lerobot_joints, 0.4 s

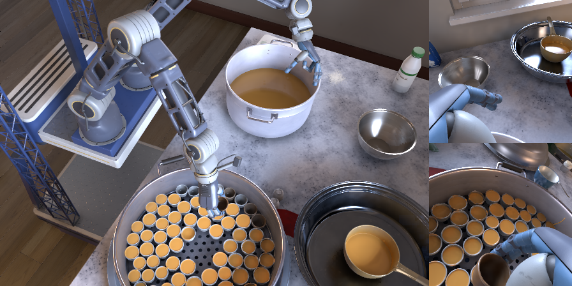R joints -6 29 -25 111 -6 21 79, 698 -281 942, 23 31 -92, 15 -95 -28, 31, tips 13 16 104, 20 60 106, 6 59 106, -8 36 47. L joints 25 36 10 78 36 53 -14, 792 193 1058, -17 -61 -77, -96 -9 28, 81, tips 13 10 103, 20 -89 104, 6 -90 106, -9 -34 55. Torso joints 512. Camera 894 -790 1973, -23 55 -80, 93 38 -1
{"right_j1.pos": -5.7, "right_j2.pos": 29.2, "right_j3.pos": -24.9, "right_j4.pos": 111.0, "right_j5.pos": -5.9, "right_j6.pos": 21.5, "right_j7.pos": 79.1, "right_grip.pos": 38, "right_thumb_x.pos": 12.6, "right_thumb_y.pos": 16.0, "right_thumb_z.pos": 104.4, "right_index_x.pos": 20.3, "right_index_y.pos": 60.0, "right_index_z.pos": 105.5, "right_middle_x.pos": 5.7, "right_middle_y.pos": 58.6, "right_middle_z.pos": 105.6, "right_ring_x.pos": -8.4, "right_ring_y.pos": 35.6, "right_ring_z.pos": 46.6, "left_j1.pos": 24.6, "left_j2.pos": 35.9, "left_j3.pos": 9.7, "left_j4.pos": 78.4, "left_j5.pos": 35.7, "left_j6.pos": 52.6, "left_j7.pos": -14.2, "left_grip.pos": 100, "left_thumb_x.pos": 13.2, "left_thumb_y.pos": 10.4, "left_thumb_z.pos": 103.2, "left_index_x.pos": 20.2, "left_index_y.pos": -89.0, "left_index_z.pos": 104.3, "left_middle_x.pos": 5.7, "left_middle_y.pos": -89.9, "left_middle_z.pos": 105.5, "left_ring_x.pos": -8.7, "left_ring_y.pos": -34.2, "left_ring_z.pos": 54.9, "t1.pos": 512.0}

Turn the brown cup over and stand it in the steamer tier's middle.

{"right_j1.pos": -19.6, "right_j2.pos": 39.3, "right_j3.pos": -45.2, "right_j4.pos": 120.4, "right_j5.pos": -14.2, "right_j6.pos": -2.6, "right_j7.pos": 84.1, "right_grip.pos": 20, "right_thumb_x.pos": 13.0, "right_thumb_y.pos": 26.7, "right_thumb_z.pos": 103.2, "right_index_x.pos": 19.7, "right_index_y.pos": 55.0, "right_index_z.pos": 104.5, "right_middle_x.pos": 5.5, "right_middle_y.pos": 53.0, "right_middle_z.pos": 104.0, "right_ring_x.pos": -8.4, "right_ring_y.pos": 35.6, "right_ring_z.pos": 46.6, "left_j1.pos": 24.6, "left_j2.pos": 35.9, "left_j3.pos": 9.7, "left_j4.pos": 78.4, "left_j5.pos": 35.7, "left_j6.pos": 52.6, "left_j7.pos": -14.2, "left_grip.pos": 100, "left_thumb_x.pos": 13.2, "left_thumb_y.pos": 10.3, "left_thumb_z.pos": 103.7, "left_index_x.pos": 20.2, "left_index_y.pos": -88.6, "left_index_z.pos": 104.7, "left_middle_x.pos": 5.6, "left_middle_y.pos": -90.1, "left_middle_z.pos": 105.5, "left_ring_x.pos": -8.7, "left_ring_y.pos": -34.2, "left_ring_z.pos": 55.0, "t1.pos": 511.9}
